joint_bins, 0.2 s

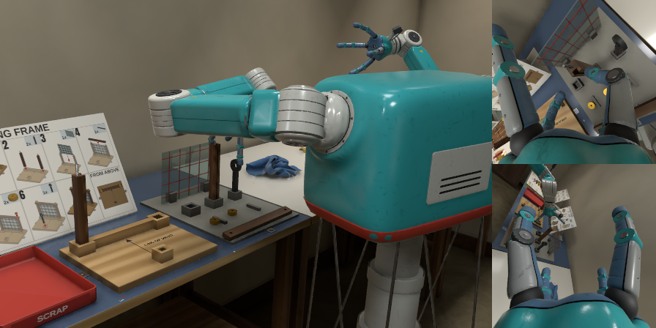R joints 49 50 7 81 -53 87 -139, 497 -289 450, 10 99 -7, 99 -10 7, 126, tips 0 -73 123, 72 0 123, 0 72 123, -72 0 123. L joints 74 43 -62 111 -134 100 0, 528 160 211, 60 16 -79, 25 -97 -1, 46, tips 0 30 123, 96 0 108, 0 -29 123, -93 0 111. Torso joints 461. Base. Camera -737 916 599, 79 -53 -30, -54 -84 4

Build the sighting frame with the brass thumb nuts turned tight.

128 128 128 128 128 128 128 255 128 128 128 128 128 128 128 128 128 128 128 128 124 123 122 115 120 117 125 94 128 128 128 128 128 128 128 128 128 128 128 128 128 128 128 128
